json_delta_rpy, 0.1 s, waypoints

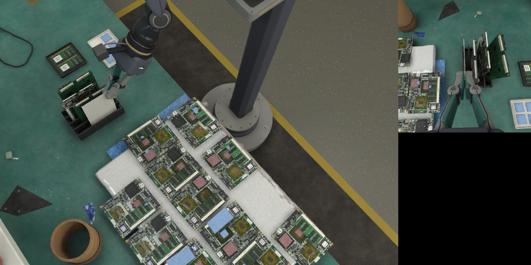R 530 -14 126, 65 -2 -76, -3 -100 0, 2. Camera 663 422 925, -27 -26 -93, -77 64 4

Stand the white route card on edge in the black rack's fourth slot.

{"arm": {"position": {"x": -0.1, "y": -0.2, "z": 0.7}, "grip": 0.08}}
